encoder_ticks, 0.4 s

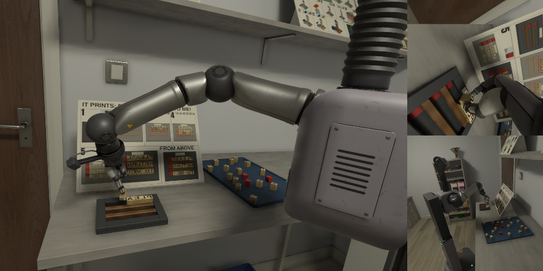R joints 105 -5 47 62 100 80 -90, 551 -2 60, -34 -17 -92, 78 -60 -17, 8, tips 12 25 104, 13 52 106, 6 38 53, -8 36 47. Torso joints 820. Base. Camera 74 439 379, 46 -86 -23, -86 -49 10
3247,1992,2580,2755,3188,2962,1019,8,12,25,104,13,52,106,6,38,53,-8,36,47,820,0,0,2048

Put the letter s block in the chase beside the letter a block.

3236,1985,2571,2752,3176,2952,1033,0,14,37,101,15,40,101,5,38,53,-8,36,47,820,0,0,2048
